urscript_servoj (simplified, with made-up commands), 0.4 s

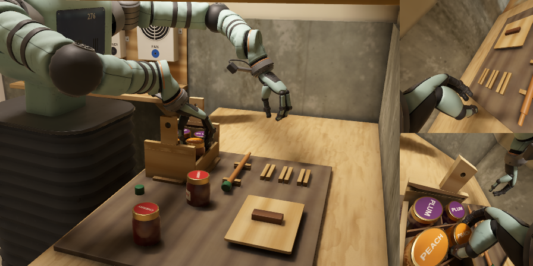R joints 77 35 -86 114 57 -70 86, 404 36 886, -1 0 -100, 74 68 -1, 48, tips 14 9 105, 21 69 106, 6 70 105. L joints 74 58 -73 98 73 -64 69, 575 170 942, 0 0 -100, -97 26 0, 18, tips 12 -23 105, 20 -54 106, 6 -54 105. Torso joints 269. Base. Camera 858 -893 1272, -40 85 -33, 90 43 0
right: servoj([1.3521, 0.6191, -1.5022, 1.9961, 0.9945, -1.2211, 1.5028])
right: rq_move(103)
right: set_thumb([0.014, 0.009, 0.105])
right: set_index([0.021, 0.069, 0.106])
right: set_middle([0.006, 0.070, 0.105])
left: servoj([1.2975, 1.0136, -1.2780, 1.7090, 1.2691, -1.1088, 1.2069])
left: rq_move(197)
left: set_thumb([0.012, -0.023, 0.105])
left: set_index([0.020, -0.054, 0.106])
left: set_middle([0.006, -0.054, 0.105])
set_torso([0.269])
set_base([0.000, 0.000, 0.0000])

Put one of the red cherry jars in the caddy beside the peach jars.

right: servoj([1.3588, 0.6224, -1.4992, 2.0020, 1.0042, -1.2260, 1.5050])
right: rq_move(65)
right: set_thumb([0.013, 0.003, 0.105])
right: set_index([0.020, 0.076, 0.106])
right: set_middle([0.006, 0.075, 0.106])
left: set_thumb([0.012, -0.024, 0.104])
left: set_index([0.020, -0.054, 0.105])
set_base([0.000, 0.000, 0.0001])
